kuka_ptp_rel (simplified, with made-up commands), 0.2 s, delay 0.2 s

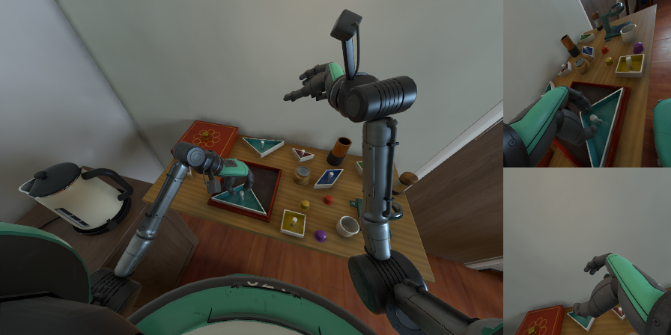R joints 26 4 -18 127 3 -78 70, 529 -48 346, 51 67 -54, 85 -50 18, 67, tips 15 5 124, 23 86 126, 6 89 125, -10 40 66, -21 39 59. L joints 5 16 -13 121 40 -88 -25, 384 89 70, -7 -5 -100, -60 80 0, 30, tips 15 -24 124, 23 -69 125, 7 -69 126, -10 -41 66, -21 -39 59. Torso joints 341. Base. Head 8 48. Camera 95 10 543, 63 9 -77, 13 -99 -1

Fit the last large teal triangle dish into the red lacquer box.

R: PTP_REL {A1 3.40, A2 1.89, A3 -2.48, A4 -6.57, A5 5.33, A6 0.42, A7 -4.89}
R: GRIP(33.1)
R: SET_thumb({thumb_x -0.1, thumb_y 4.4, thumb_z 0.1})
R: SET_index({index_x 0.1, index_y -7.1, index_z -0.1})
R: SET_middle({middle_x 0.0, middle_y -7.6, middle_z 0.1})
L: PTP_REL {A1 3.18, A2 0.33, A3 6.20, A4 -4.67, A5 6.50, A6 -3.85, A7 1.36}
L: GRIP(30.0)
